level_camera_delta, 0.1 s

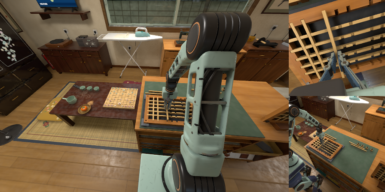R 179 621 446, 5 100 -7, 100 -5 -8, 9. Base. Head 5 48. Camera 695, 0 74 67, 100 0 0

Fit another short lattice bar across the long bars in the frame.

R500507501499500500491 B500500500 E500500
